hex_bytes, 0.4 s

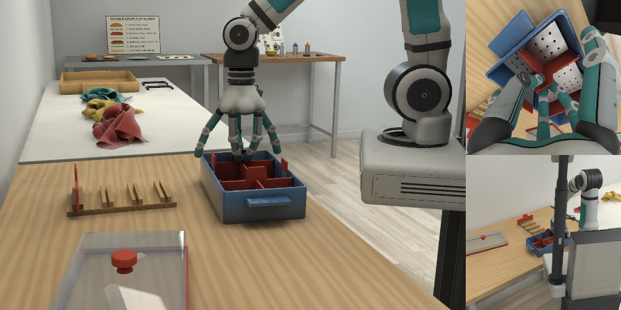R 19 303 1153, 1 100 -6, 21 -6 -97, 7, tips 0 -9 146, 89 -29 145, 8 10 147, -7 10 148, -89 -29 145. Base. Camera 1262, 0 26 97, 100 0 0

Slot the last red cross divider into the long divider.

800800800800800800D1280077280C8FB7AF76182E8507FC7B38517F16FB7B275E800800800
